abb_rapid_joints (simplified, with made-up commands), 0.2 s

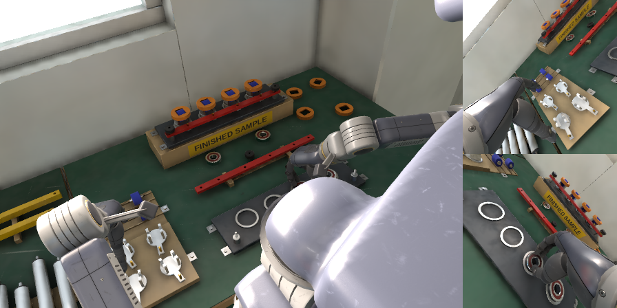R joints 45 54 -101 117 23 -75 56, 414 -57 40, 1 1 -100, 95 32 1, 23, tips 15 29 124, 23 67 125, 6 68 125, -10 41 66, -22 39 59. L joints 88 54 -59 105 68 -88 -17, 420 402 152, 0 0 -100, -96 28 0, 96, tips 15 12 123, 23 -106 124, 6 -106 125, -10 -40 66, -21 -39 60. Torso joints 598. Base. Camera -83 385 760, 66 -33 -68, -51 -86 -8
T_ROB_R: MoveAbsJ [45.3,53.8,-100.9,116.8,22.8,-75.0,55.8], v10, fine, tool0;
T_ROB_R: g_MoveTo 23.4;
T_ROB_R: Set_thumb [15.2,29.0,123.5];
T_ROB_R: Set_index [23.4,66.6,125.1];
T_ROB_R: Set_middle [6.3,68.2,125.0];
T_ROB_R: Set_ring [-9.6,40.5,65.5];
T_ROB_R: Set_little [-21.5,39.1,59.3];
T_ROB_L: MoveAbsJ [88.1,53.9,-59.2,105.0,68.1,-88.1,-16.6], v10, fine, tool0;
T_ROB_L: g_MoveTo 96.0;
T_ROB_L: Set_thumb [15.1,12.3,123.0];
T_ROB_L: Set_index [23.2,-105.6,124.3];
T_ROB_L: Set_middle [6.0,-106.2,125.3];
T_ROB_L: Set_ring [-9.7,-40.0,66.2];
T_ROB_L: Set_little [-21.5,-39.1,60.0];
Set_torso [598.0];
Set_base [0.0,0.0,0.0];

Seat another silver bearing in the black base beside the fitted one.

T_ROB_R: MoveAbsJ [43.7,53.7,-98.5,117.8,23.1,-79.1,57.3], v50, fine, tool0;
T_ROB_R: g_MoveTo 49.0;
T_ROB_R: Set_thumb [15.1,12.5,126.2];
T_ROB_R: Set_index [24.5,77.5,126.7];
T_ROB_R: Set_middle [6.4,75.5,126.7];
T_ROB_R: Set_ring [-9.6,40.3,64.7];
T_ROB_R: Set_little [-21.2,39.1,58.7];
T_ROB_L: MoveAbsJ [88.0,54.1,-59.0,105.0,68.3,-88.3,-16.5], v20, fine, tool0;
T_ROB_L: Set_thumb [15.1,12.0,123.1];
T_ROB_L: Set_index [22.6,-105.7,124.2];
T_ROB_L: Set_middle [5.5,-106.2,125.3];
T_ROB_L: Set_ring [-9.7,-40.1,66.1];
T_ROB_L: Set_little [-21.3,-39.1,59.9];
Set_torso [597.2];
Set_base [-0.2,0.0,0.0];
